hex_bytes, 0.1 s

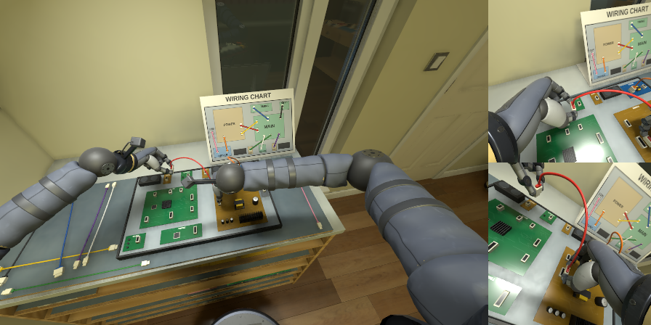R -89 537 364, -12 99 -9, -19 6 98, 8, tips 15 30 124, 15 63 125, 7 45 63, -10 42 56, -22 42 51. L -261 478 440, 52 85 10, 20 -1 -98, 7, tips 14 -32 124, 15 -64 126, 7 -45 63, -10 -43 56, -22 -42 51. Base. Camera 625, 0 71 70, 100 0 0

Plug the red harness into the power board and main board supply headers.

7FA8017FF800800800FFF8008008008008008008008008008008008008008008007D67DA84280A83F7F9FFF800800800800800800800800800800800800800800800800800800
